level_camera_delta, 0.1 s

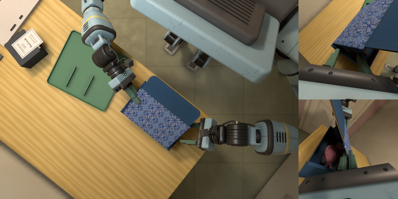R -65 868 -14, 59 17 -79, -34 -83 -44, 6. L 122 891 -149, -74 66 -9, 21 36 91, 54. Base. Camera 1015, -2 100 -1, 100 2 0

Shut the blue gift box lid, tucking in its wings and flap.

R499504498500500499499 L499500500500500500501 B500500500
